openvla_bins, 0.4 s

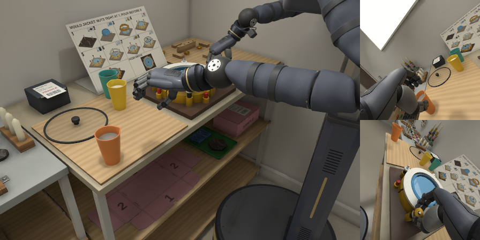R 158 -204 1174, 1 83 56, -99 10 -14, 19, tips 16 27 124, 23 60 124, 3 62 125, -10 43 56, -22 42 50. L -77 -57 789, -46 61 64, 81 59 2, 44, tips 15 -18 124, 21 -76 125, 4 -77 125, -12 -77 121, -27 -78 109. Base. Camera 1396, -1 -83 -56

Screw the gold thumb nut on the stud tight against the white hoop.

128 128 128 129 181 165 10 128 128 128 128 128 128 128 128 128 128 128 128 128 128 128 128 128 128 128 128 128 116 128 128 128 128 128 128 128 128 128 128 128 128 128 128 128 128 128 128
